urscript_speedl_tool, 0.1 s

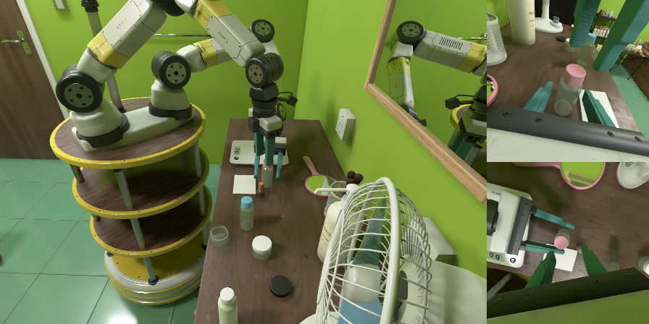R 67 446 683, 5 100 1, 43 -1 -90, 49. L 81 530 697, -14 44 -89, -99 0 15, 60. Camera 573, 0 56 83, 100 -1 0

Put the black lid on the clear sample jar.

speedl(in_tool([-0.202, 0.085, -0.051, -0.12, 0.73, 0.13]), a=5) # right
rq_move(100) # right
speedl(in_tool([0.016, 0.001, -0.076, -0.01, -0.05, -0.02]), a=5) # left
rq_move(115) # left
